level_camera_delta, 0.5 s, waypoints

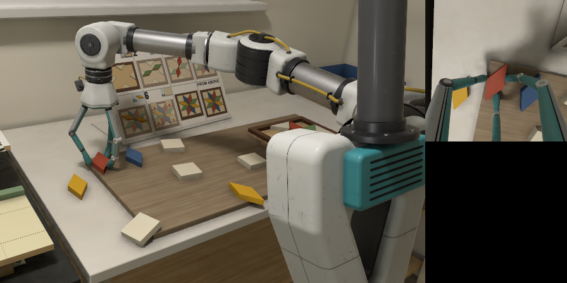R -238 504 958, 0 100 0, 95 0 32, 44, tips 0 -29 200, 24 15 199, -24 15 200. Base. Camera 1316, 3 41 91, 100 -7 0

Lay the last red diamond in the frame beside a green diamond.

R541465512500501499486t500503499i497497499m503497499 B500500500
